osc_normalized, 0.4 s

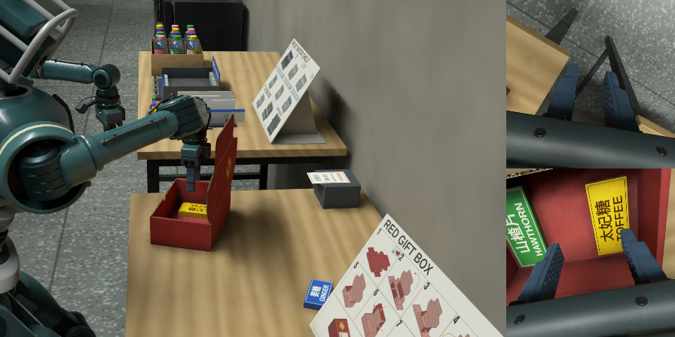R 495 74 895, 1 0 -100, 58 82 1, 60. L 341 329 929, 1 -1 -100, 0 100 -1, 26. Base. Camera -175 -1458 1682, 44 80 -41, 88 -47 4

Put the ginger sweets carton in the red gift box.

[-0.360, -0.544, 0.109, -0.005, 0.007, 0.347, -0.42, 0.000, 0.000, 0.000, 0.000, 0.000, 0.000, 0.53, 0.000, 0.000, 0.000]
